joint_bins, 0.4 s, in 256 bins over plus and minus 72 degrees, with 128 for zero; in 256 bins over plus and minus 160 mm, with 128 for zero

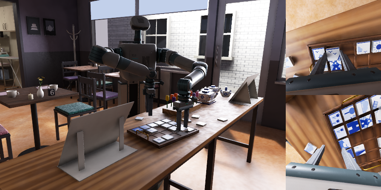R joints 96 24 -112 116 -94 70 11, 505 -70 832, 0 0 -100, 98 -17 0, 68. L joints 80 13 -93 66 83 -81 74, 718 60 788, 0 0 -100, 35 -93 0, 51. Torso joints 665. Base. Camera 1804 -591 1276, -91 33 -23, 34 94 1

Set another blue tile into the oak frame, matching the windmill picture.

128 128 128 128 128 128 128 136 128 128 128 128 128 128 128 84 128 128 128 128
